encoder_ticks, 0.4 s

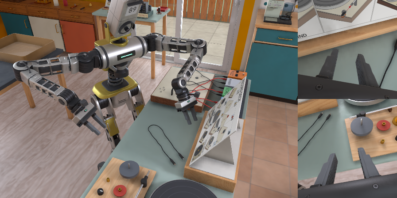R joints 70 105 -80 130 -85 30 -10, 400 -331 180, 66 39 -64, 50 -86 0, 41. L joints 95 32 -110 102 -124 66 85, 540 121 96, 54 3 -84, 6 -100 0, 36. Torso joints 390. Base. Camera 1224 -653 948, -66 48 -58, 59 81 -1
2845,3240,1136,3521,1086,2384,1938,41,3133,2409,792,3208,643,2795,3020,36,390,0,0,2048

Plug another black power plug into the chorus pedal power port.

2838,3237,1125,3519,1077,2370,1937,41,3068,2222,806,2970,672,2716,2920,39,397,0,0,2048
